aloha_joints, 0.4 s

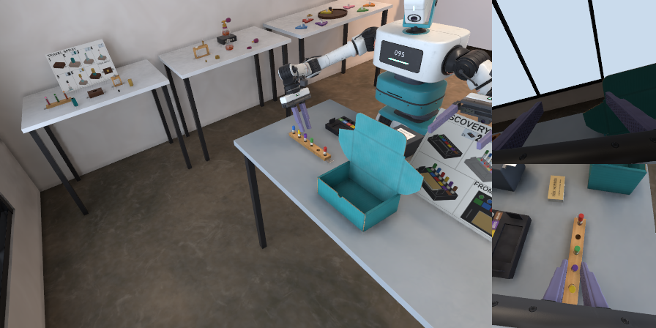R joints 67 28 -48 75 -97 95 -51, 557 -114 86, -1 45 -89, 100 0 -1, 26. L joints -7 52 49 131 -120 67 4, 481 472 308, 97 3 -23, 0 -99 -12, 128. Torso joints 342. Base. Camera 1302 870 875, -31 -72 -61, -86 49 -14
[-0.119, 0.902, 0.849, 2.280, -2.099, 1.163, 0.069, 1.00, 1.162, 0.491, -0.846, 1.312, -1.694, 1.663, -0.883, 0.20, 0.342, 0.000, 0.000, 0.000]

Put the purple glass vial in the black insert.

[-0.119, 0.901, 0.850, 2.279, -2.098, 1.162, 0.067, 1.00, 1.109, 0.494, -0.868, 1.307, -1.726, 1.599, -0.910, 0.20, 0.342, 0.000, 0.000, 0.000]
